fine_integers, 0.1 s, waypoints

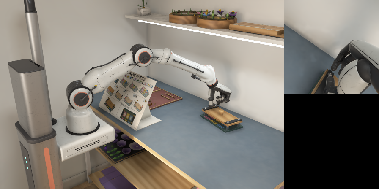R 871 -207 53, 3 1 -100, 100 -4 3, 7, tips 24 46 154, 25 88 157, 9 60 101, -14 57 91, -31 57 79. Base. Camera -478 -1168 799, 57 72 -38, 78 -62 -1
87106,-20704,5257,22522,21647,416,691,2440,4591,15435,2480,8796,15674,920,6030,10140,-1393,5671,9052,-3101,5652,7903,0,0,0

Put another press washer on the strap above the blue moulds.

87106,-20709,5260,22425,21745,388,654,2449,4530,15437,2462,8814,15663,916,6103,10317,-1395,5684,9250,-3036,5640,7983,7,-9,4
